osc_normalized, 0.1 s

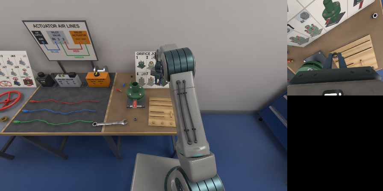R 660 151 142, 0 1 -100, -28 -96 -1, 18. Base. Camera 1 162 741, 65 10 -75, 14 -99 0

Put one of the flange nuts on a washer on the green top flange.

[-0.041, 0.129, 0.053, -0.001, -0.001, 0.058, 1.00, 0.000, 0.000, 0.000]
